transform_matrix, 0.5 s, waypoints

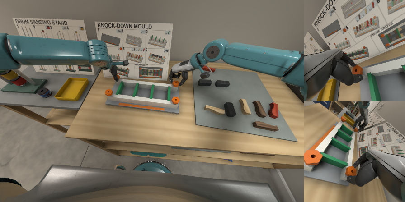R 561 -96 901, 0 -1 -100, 41 91 -1, 16, tips 13 25 124, 16 68 125, 7 44 68. L 583 236 901, 0 1 -100, -94 -35 0, 16, tips 16 -25 124, 15 -68 125, 6 -44 68. Base. Camera 164 5 1290, 57 4 -82, 7 -100 0
right matrix: -0.914 0.405 0.000 0.561 0.405 0.914 -0.010 -0.096 -0.004 -0.009 -1.000 0.901; gripper: 0.016; thumb: 0.013 0.025 0.124; index: 0.016 0.068 0.125; middle: 0.007 0.044 0.068
left matrix: 0.350 -0.937 -0.001 0.583 -0.937 -0.350 0.008 0.236 -0.008 -0.002 -1.000 0.901; gripper: 0.016; thumb: 0.016 -0.025 0.124; index: 0.015 -0.068 0.125; middle: 0.006 -0.044 0.068
base: 0.000 0.000 0.000

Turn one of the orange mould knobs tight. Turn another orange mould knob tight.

right matrix: -0.433 0.901 -0.003 0.560 0.901 0.433 -0.003 -0.096 -0.001 -0.004 -1.000 0.901; gripper: 0.002; thumb: 0.019 0.036 0.122; index: 0.017 0.058 0.123; middle: 0.007 0.045 0.063
left matrix: -0.360 -0.933 -0.005 0.583 -0.933 0.360 0.009 0.237 -0.007 0.008 -1.000 0.901; gripper: 0.001; thumb: 0.016 -0.044 0.119; index: 0.017 -0.050 0.120; middle: 0.007 -0.045 0.063
